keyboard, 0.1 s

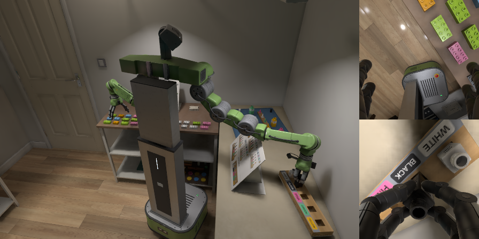R 615 960 848, 4 100 -4, 67 0 75, 6, tips 19 -11 146, 18 11 146, -18 11 146, -18 -12 146. L -542 896 1539, 0 100 0, 74 0 68, 126, tips 18 74 147, 18 -74 147, -18 -74 147, -18 74 147. Base. Camera 1061, -3 54 84, 100 5 0

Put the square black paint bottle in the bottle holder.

R> f1 x6
